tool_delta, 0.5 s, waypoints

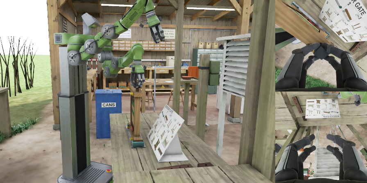R 137 -76 1421, 36 93 7, -13 -2 99, 31, tips 18 -24 147, 18 23 147, -18 24 146, -18 -24 147. L 0 236 1535, 0 100 0, 72 0 -70, 4, tips 19 10 145, 18 -11 145, -18 -9 146, -18 12 145. Base. Camera 1364, 0 18 98, 100 -1 0

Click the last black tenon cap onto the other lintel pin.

R500500500501500500501t500500500i500500500m500499500r500500500 L500500508500500500496t496471483i505546462m505546460r505453460 B501500500
